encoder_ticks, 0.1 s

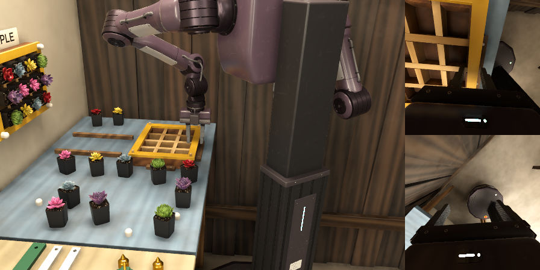R joints -29 6 10 140 24 -114 41, 278 -304 972, 0 0 -100, -93 -36 0, 110. L joints 77 28 -118 111 -61 -22 -44, 320 95 849, -1 0 -100, -55 -83 0, 38. Torso joints 832. Base. Camera -791 679 1411, 80 -44 -40, -48 -88 2
1717,2115,2159,3646,2324,751,2511,110,2929,2367,704,3308,1348,1799,1551,38,832,0,0,2048

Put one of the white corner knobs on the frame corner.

1716,2115,2159,3647,2324,751,2511,110,2935,2372,708,3318,1341,1802,1557,38,832,0,0,2048
